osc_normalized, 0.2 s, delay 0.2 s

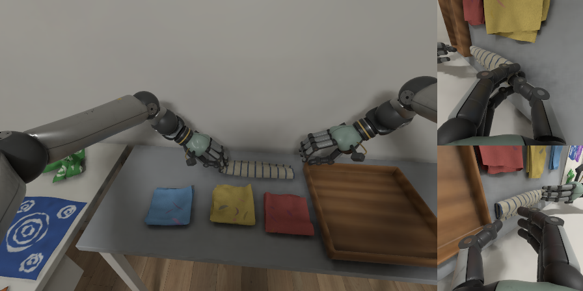R 637 -231 90, 0 70 -71, 0 71 70, 26, tips 0 -23 145, 23 21 146, 0 21 146, -23 21 147. L 637 40 37, -1 -73 -68, 1 68 -73, 0, tips 0 5 145, 23 8 143, 0 -10 149, -23 7 143. Base. Camera 140 7 550, 75 7 -66, 9 -100 0

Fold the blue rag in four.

[0.000, 0.000, 0.000, 0.000, 0.000, 0.000, 0.58, 0.000, 0.000, 0.000, 0.000, 0.000, 0.000, 0.000, 0.000, 0.000, 0.000, 0.000, 0.000, -0.001, 0.024, 0.009, 0.003, -0.012, 0.000, 1.00, 0.000, 0.000, 0.000, 0.000, 0.000, 0.000, 0.000, 0.000, 0.000, 0.000, 0.000, 0.000, 0.000, 0.000, 0.000]
